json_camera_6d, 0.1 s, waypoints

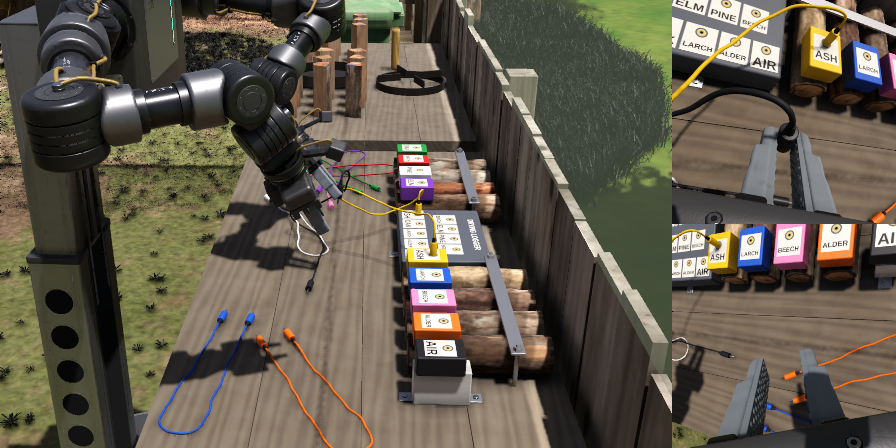R -29 -7 1356, 36 61 71, 27 66 -70, 27. L 0 -67 1725, 64 76 8, -15 22 -96, 13. Base. Camera 1701, 0 -91 -42
{"right": {"position": [-0.029, -0.007, 1.356], "rotation": [0.893, -0.443, -0.080, 0.265, 0.660, -0.702], "gripper": 0.027}, "left": {"position": [0.000, -0.067, 1.725], "rotation": [0.754, -0.605, -0.256, -0.148, 0.224, -0.963], "gripper": 0.013}, "base": [0.000, 0.000, 0.000]}

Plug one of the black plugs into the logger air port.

{"right": {"position": [-0.028, -0.008, 1.358], "rotation": [0.889, -0.451, -0.083, 0.264, 0.651, -0.712], "gripper": 0.027}, "left": {"position": [0.021, -0.069, 1.731], "rotation": [0.663, -0.659, -0.355, -0.187, 0.313, -0.931], "gripper": 0.000}, "base": [0.000, 0.000, 0.000]}
